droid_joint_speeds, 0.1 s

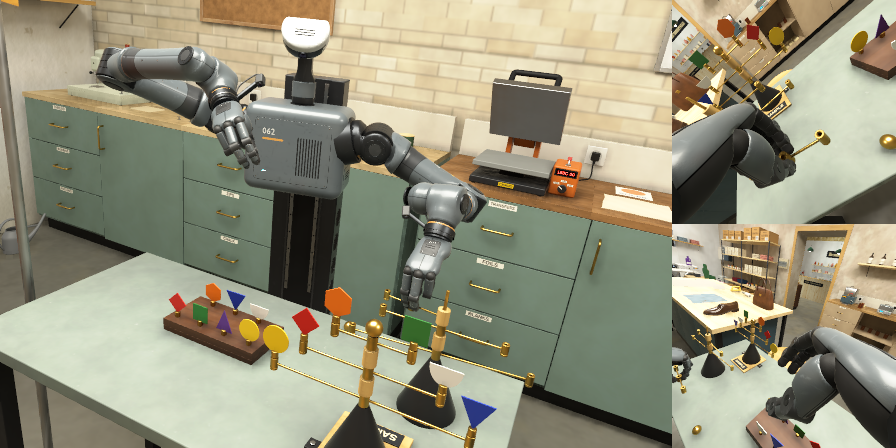R joints 101 79 -71 120 -92 48 -107, 480 15 376, 9 51 -85, 97 16 19, 46, tips 17 16 123, 26 78 124, 6 78 124, -13 40 67. L joints -8 63 11 125 62 -69 11, 504 386 132, 1 0 -100, -97 24 -1, 7, tips 17 -35 123, 25 -58 124, 6 -59 125, -13 -41 58. Torso joints 615. Camera 1489 381 645, -92 -16 -35, -21 97 10

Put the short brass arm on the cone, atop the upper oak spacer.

[0.00, 0.00, 0.00, 0.00, 0.00, 0.00, 0.00, 0.51, 0.000, 0.000, 0.000, 0.000, 0.000, 0.000, 0.000, 0.000, 0.000, 0.000, 0.000, 0.000, 0.69, 0.27, -0.10, -0.41, 0.39, -0.28, -0.03, 1.00, 0.000, 0.000, 0.000, 0.000, 0.000, 0.000, 0.000, 0.000, 0.000, -0.001, -0.009, -0.011, 0.000]
